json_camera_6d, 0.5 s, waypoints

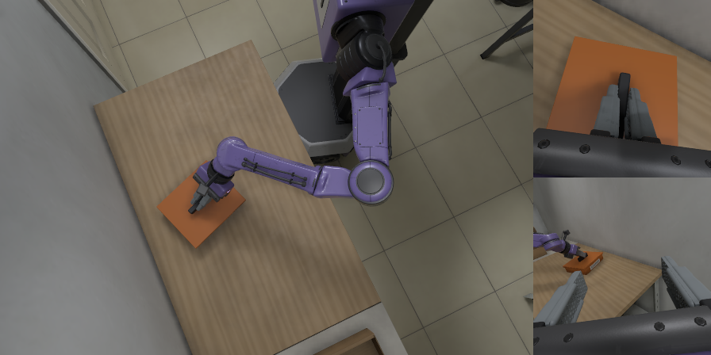R -249 -598 952, -34 94 -8, -94 -34 4, 94. L -189 70 1049, -51 62 60, -70 -70 13, 13. Base. Camera 1118, 0 -18 -98
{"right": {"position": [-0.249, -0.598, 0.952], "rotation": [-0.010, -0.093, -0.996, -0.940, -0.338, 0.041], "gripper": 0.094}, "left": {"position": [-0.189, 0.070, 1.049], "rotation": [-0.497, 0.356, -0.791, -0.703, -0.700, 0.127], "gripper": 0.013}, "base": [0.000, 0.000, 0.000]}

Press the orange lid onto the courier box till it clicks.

{"right": {"position": [-0.249, -0.598, 0.952], "rotation": [-0.010, -0.093, -0.996, -0.940, -0.338, 0.041], "gripper": 0.094}, "left": {"position": [-0.188, 0.073, 1.064], "rotation": [-0.496, 0.357, -0.792, -0.704, -0.699, 0.125], "gripper": 0.000}, "base": [0.000, 0.000, 0.000]}
